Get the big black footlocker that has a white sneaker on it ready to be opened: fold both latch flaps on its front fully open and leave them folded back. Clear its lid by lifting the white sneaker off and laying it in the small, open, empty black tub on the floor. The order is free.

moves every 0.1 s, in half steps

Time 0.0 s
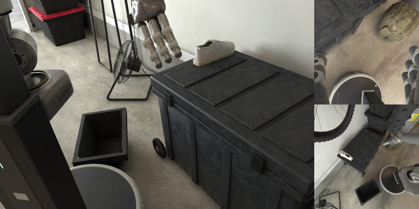C535 R503579434541586469483473405152t500408676i530590678m500590678r470590678e392471434

Rt500501500i500499500m500499500r500499500
R512500496497496501500t500509500i500491500m500491500r500491500
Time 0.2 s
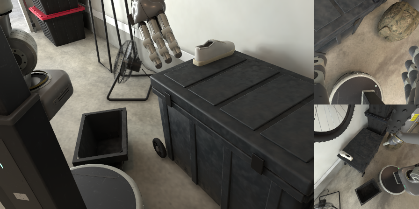C535 R504579434541586468483473405152t500408676i530589678m500589678r470589678e392471434

R533502490492488497500t500512500i500488500m500488500r500488500
R554504483488480497500t500511499i500489499m500489499r500489499
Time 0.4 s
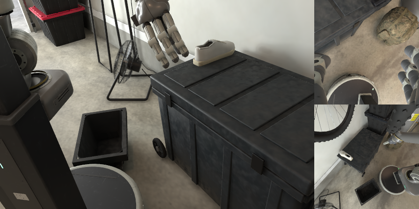C535 R508580433544584468489470405139t500417677i530580679m500580679r470580679e394471435

R571504479483474496500t500508499i500490499m500490499r500490499
R580506476479470496500t500507500i500496500m500496500r500496500
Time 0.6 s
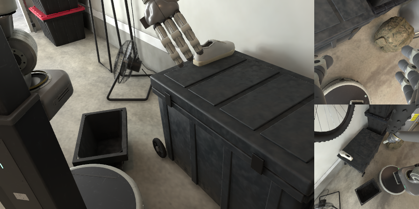C535 R517580431548581467498463407129t500422676i530574678m500574678r470574678e400472437

R580508476479470496500t500506500i500495500m500495500r500495500
R576512478481470497500t500502502i500496501m500496501r500496501
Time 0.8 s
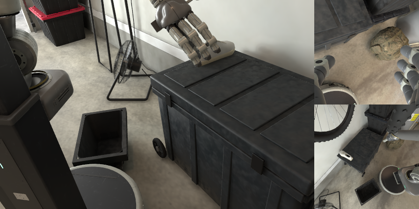C535 R526581428553578466509456411124t500425676i530572678m500572678r470572678e406473438

R575514477481468497500t500499499i500497500m500497500r500497500
R571518479482466498500t500502499
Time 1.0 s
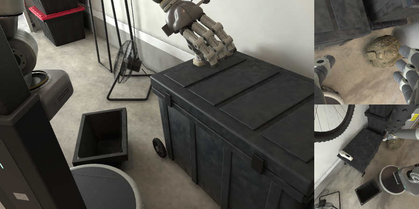C535 R534583426557576468519450416123t500424677i530570678m500570678r470570678e412475440

R568522480481466500500t500504500i500498500m500498500r500498500
R565524480481468500500t500515502i500492501m500492501r500492501
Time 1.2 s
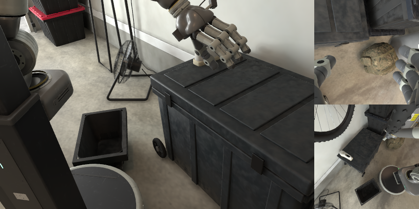C535 R542586424560574470530444423119t500427676i530570678m500569678r470569678e418476441

R561528483483468501500t500503500i500498500m500498500r500498500
R557532482483468504500t500499499i500502500m500502500r500502500
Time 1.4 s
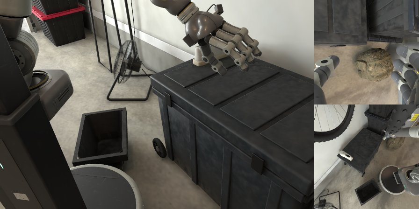C535 R548589422563573472540439431110t500432677i530566679m500566679r470566679e424479442

R554536480483466504500i500505499m500505499r500505499
R550542482483466504500t500496499e552526493
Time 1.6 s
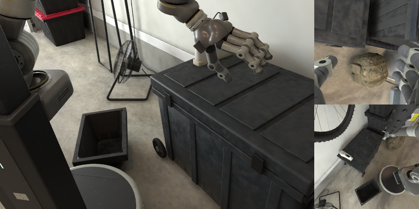C535 R554594420565572476549436441118t500428676i530570678m500570678r470570678e431482441

R544544483485466505500e551528491
R540546483487466506500e551528491
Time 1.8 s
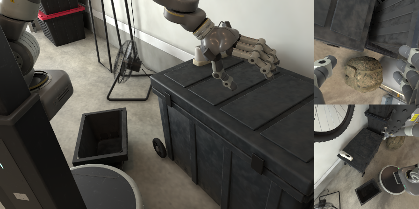C535 R559599418566572480558434451119t500428676i530570678m500570678r470570678e437485440

R536550485487468506500e551530488
R531554485488466507500e550534482
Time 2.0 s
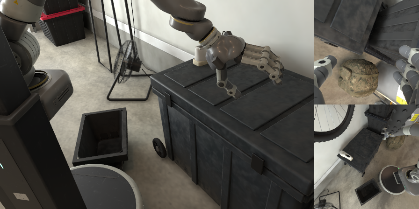C535 R563605417566573485565434463120t500428676i530571678m500571678r470571678e442488439

R526558481487466508500e547536483
R520560480489466510500e546536485
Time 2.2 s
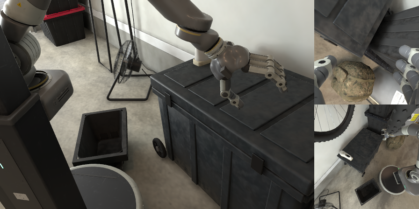C535 R565612415565575489571434475120t500428676i530571678m500571678r470571678e448492437

R516562482489466510500e547538490
R511564483492466509500e545540489
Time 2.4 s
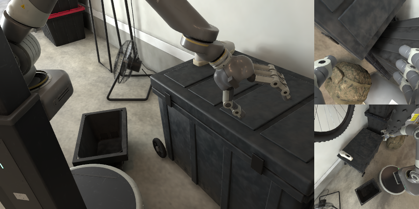C535 R567619414563577495576437487120t500428676i530571678m500571678r470571678e453496436

R504568483492466509500
R497570479492466512500
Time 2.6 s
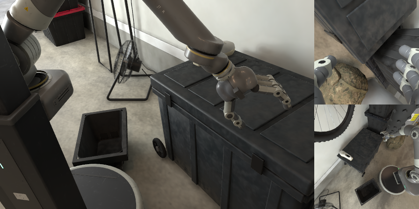C535 R567627412560580500580440500120t500428676i530571678m500571678r470571678e458501434

R491572480492466512500
R485576479495466511500
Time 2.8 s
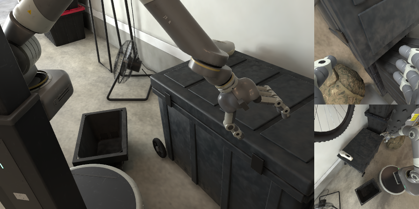C535 R566636410556583506582444512120t500428676i530571678m500571678r470571678e462506432

R480576480495466511500
R474576478495466511500
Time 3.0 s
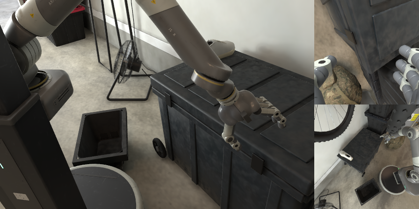C535 R563644408551585511582448524120t500428676i530571678m500571678r470571678e466511428

R466578478497468512500
R463580476498468513500
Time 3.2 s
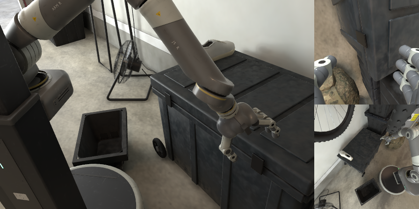C535 R559653405545588516580452535120t500428676i530571678m500571678r470571678e470517425

R460582477498466513500
R468576484500472512500e523554465
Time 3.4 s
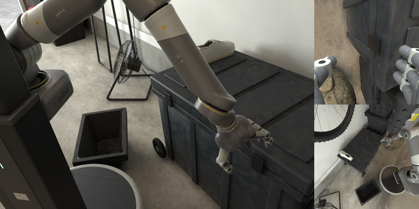C535 R555662403538590521577456546120t500428676i530571678m500571678r470571678e473523422

R483564494500484507500e519548474
R496540499501494503500
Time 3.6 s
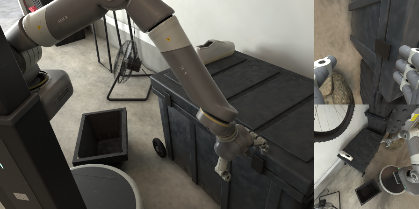C535 R553669402535591523576458549120t500428676i530571678m500571678r470571678e475528419

R499516502500498500500
hold
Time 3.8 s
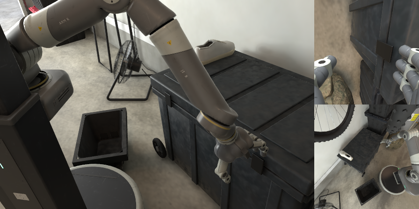C535 R553670402535591523576458550120t500428676i530571678m500571678r470571678e476530418

R500498500
hold
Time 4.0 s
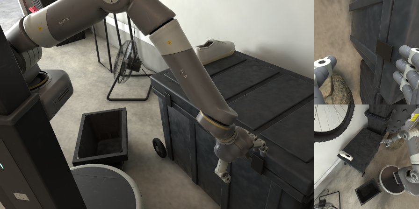C535 R553670402535591523576458550120t500428676i530571678m500571678r470571678e476530418

R504514501
R511536502
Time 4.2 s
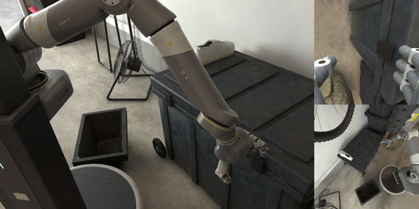C535 R554672402535591523576458550120t500428676i530571678m500571678r470571678e476531418

R514548504
R513542506
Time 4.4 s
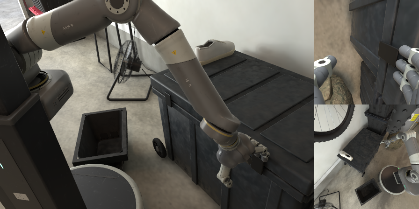C535 R556677403535591523576458550120t500428676i530571678m500571678r470571678e478536418

R508532505
R503532502
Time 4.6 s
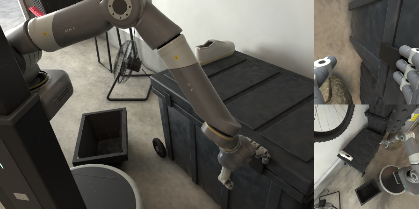C535 R557680403536590524575457550120t500428676i530571678m500571677r470571678e479539418

R500528500
hold
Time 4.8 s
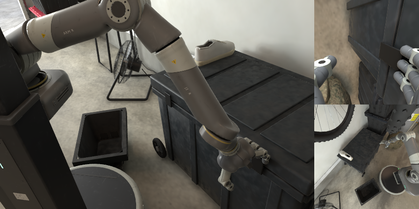C535 R557681403538589525574455550122t500428676i530573677m500573676r470572678e479540415

R499518502i500497501m500497502
Rm500496503
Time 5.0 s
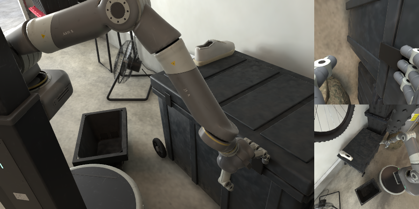C535 R557681403538589525574454549122t500428676i530573677m500573677r470572678e479540414

R497514501i500496502r500498501
R494514498m500495503
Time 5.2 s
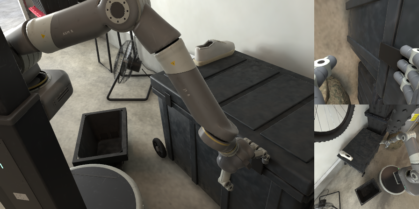C535 R557681403538589525574454549123t500427676i530573678m500573678r470572678e479540414

R491514496i500495502
R486514493m500493502
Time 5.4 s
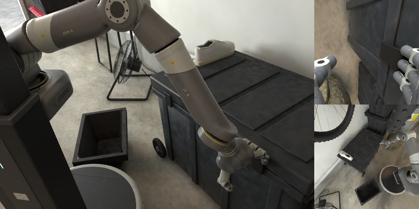C535 R556681403538589525574454549124t500427676i530574678m500575678r470571678e479540414

R480516490i500493501r500498500
R475516486m500490502
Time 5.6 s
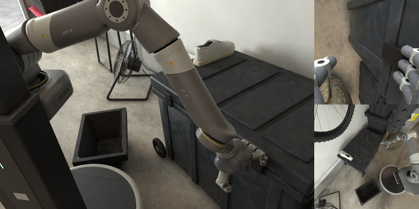C535 R554681402538589525574454549124t500427676i530574678m500575678r470570678e478539413

R472518484i500491501m500489502
R474520485i500491501
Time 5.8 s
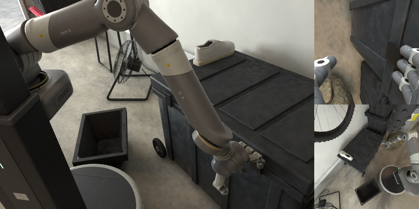C535 R551682400538589525574455549121t500427676i530571678m500572678r470569678e478539412

R480516490i500492501m500490501r500501500
R491514496i500494501
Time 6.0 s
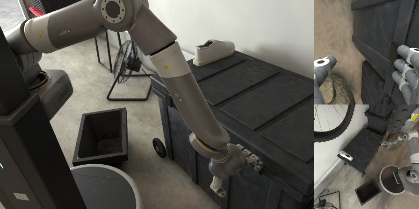C535 R549683398538589525575455549116t500427676i530567678m500567678r470569678e477539411

Rr500502500
R501508503i500499501m500498501
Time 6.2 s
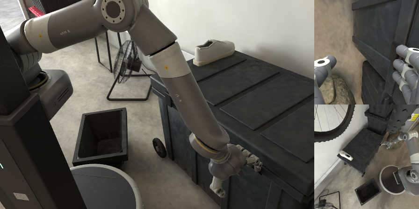C535 R549683398537589525575455549115t500427676i530565679m500565678r470570678e477539411

Ri500501500m500500501
Ri500503500m500501501
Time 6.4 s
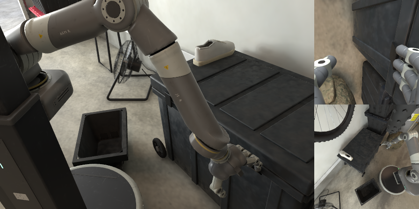C535 R549683398537590525575455549114t500427676i530565679m500565679r470570678e477539411

R506494506i500504500m500502501
R512472510i500504500m500503501
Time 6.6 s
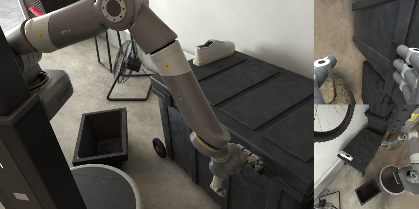C535 R550681399537590524575456549115t500427676i530567679m500566679r470570678e477538411

R522470514i500504500m500504500
R528486519i500503499m500503499
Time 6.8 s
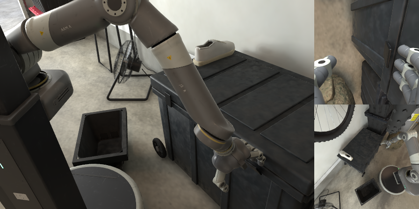C535 R553678401536590523576457550118t500427676i530569679m500568679r470570678e477536415

R523514515
R508538505m500502499
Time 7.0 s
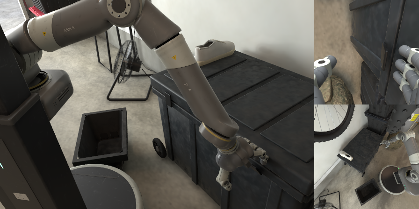C535 R555681402535591523576458550119t500428676i530571678m500570679r470570678e479538417

R487550491
R468552479
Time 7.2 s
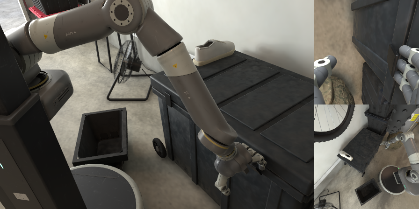C535 R553687401535591523576458550120t500428676i530571678m500571678r470570678e480543416

R461552475
R465554480e498530463
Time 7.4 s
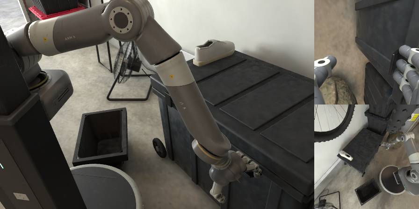C535 R549692398535591523576458550120t500427676i530571678m500571678r470570678e480546412

R480546487e498528470
R489536491
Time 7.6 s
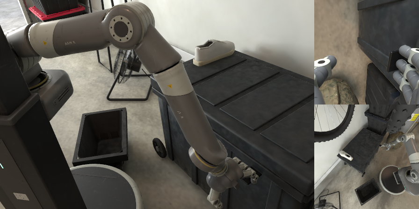C535 R547697397535591523576458550120t500427676i530571678m500571678r470570678e480549409

R497522498
hold
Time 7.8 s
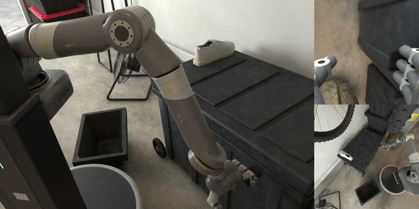C535 R547699397536590523576457550121t500427676i530571678m500572678r470570678e480551408

R495488504i500499500m500499500
R492466512499500497500
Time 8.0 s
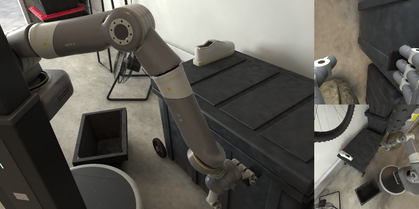C535 R546697397536590523576457550120t500428676i530571678m500571678r470570678e480550408

R483448530499500494500
R467440550501500496500
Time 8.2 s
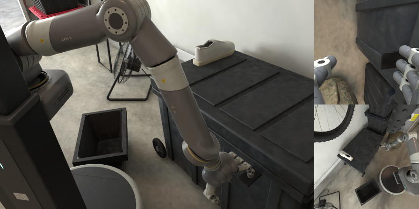C535 R543691401538590523575455549120t500427676i530571678m500571678r470570678e478543408

R458444568499500497500
R454454578499500497500
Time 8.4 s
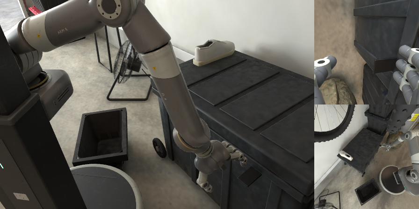C535 R539685409540589523574455549120t500427676i530571678m500571678r470570678e476535409

R451466583499498497500
R449474582
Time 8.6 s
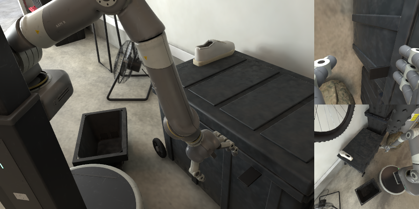C535 R533681418540589522573454550120t500427676i530571678m500571678r470570678e474528413

R449478586501500498500
R449482586
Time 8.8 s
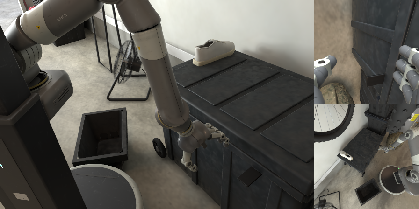C535 R527679428541588523573453550120t500427676i530571678m500571678r470570678e473524419

R449486586
R449488586
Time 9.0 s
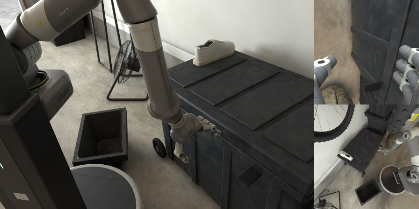C535 R521677437541588523573453549120t500427676i530571678m500571678r470570678e472521428

R449490586
R447492585
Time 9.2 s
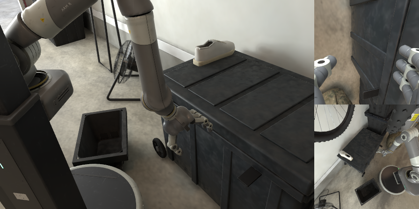C535 R515676446541588523573453549120t500427676i530571678m500571678r470570678e471518436

R445492584
R444492585
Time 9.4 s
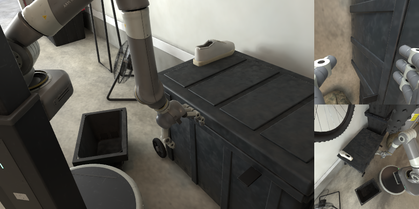C535 R509675456541588523573453549120t500427676i530571678m500571678r470570678e469517445

R446492587
R447492585501498503500
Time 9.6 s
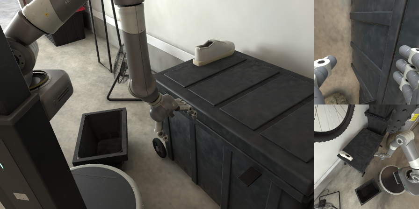C535 R503674465541588523573453550120t500427676i530571678m500571678r470570678e467515454

R447492585
R447492585501500503500
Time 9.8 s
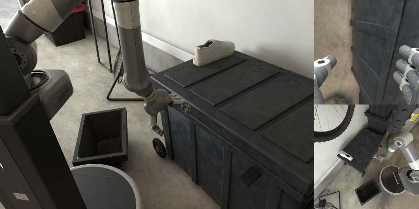C535 R497673474540589523573454550120t500427676i530571678m500571678r470570678e463514462

R448492588
R450492587499500502500
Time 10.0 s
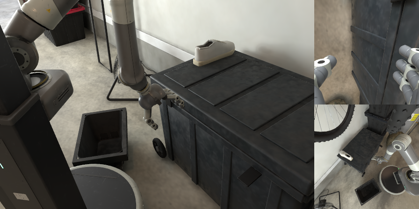C535 R491672484539589523574454550120t500427676i530571678m500571678r470570678e459513470

R454492589499500504500
R457492591
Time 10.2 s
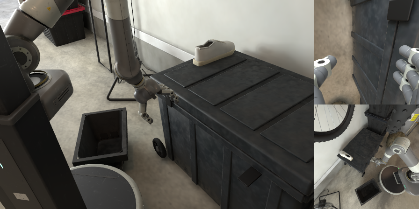C535 R486672494538590523575456549120t500427676i530571678m500571678r470570678e454511477

R460492594501500503500
R464494596499500504500
